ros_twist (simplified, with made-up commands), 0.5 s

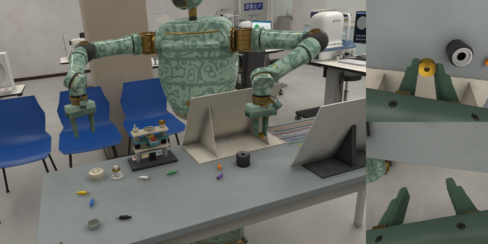R 543 -336 145, 1 1 -100, 86 -51 1, 60. L 375 347 117, 1 -1 -100, 57 -82 1, 25. Base. Camera 1560 471 603, -88 -33 -34, -32 94 -7

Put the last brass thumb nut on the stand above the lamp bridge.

right_twist: {linear: {x: 0.000, y: 0.000, z: 0.000}, angular: {x: 0.00, y: 0.00, z: 0.00}}
right_gripper: {position: 0.060}
left_twist: {linear: {x: -0.004, y: -0.110, z: 0.238}, angular: {x: 0.01, y: 0.01, z: 0.82}}
left_gripper: {position: 0.000}
cmd_vel: {linear: {x: 0.000, y: 0.000}, angular: {z: 0.000}}
